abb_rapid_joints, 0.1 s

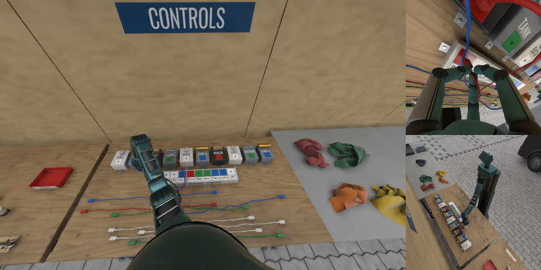R joints -23 38 76 19 -105 118, 530 180 92, 1 -34 -94, 3 -94 34, 6, tips 0 -13 150, 9 5 153, -9 5 153. Torso joints 725. Base. Camera 109 -13 771, 69 -11 -72, -16 -99 0
MoveAbsJ [-23.2,37.8,75.7,19.2,-105.2,117.8], vmax, fine, tool0;
g_MoveTo 5.6;
Set_thumb [0.0,-13.4,150.2];
Set_index [8.8,5.1,152.8];
Set_middle [-8.6,4.9,153.1];
Set_torso [724.5];
Set_base [0.0,0.0,0.0];

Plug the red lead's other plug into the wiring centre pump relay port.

MoveAbsJ [-23.2,37.7,75.1,19.2,-104.9,117.7], vmax, fine, tool0;
g_MoveTo 2.7;
Set_thumb [0.0,-18.5,152.8];
Set_index [4.6,2.6,152.8];
Set_middle [-4.4,2.4,152.9];
Set_base [0.1,0.0,0.0];
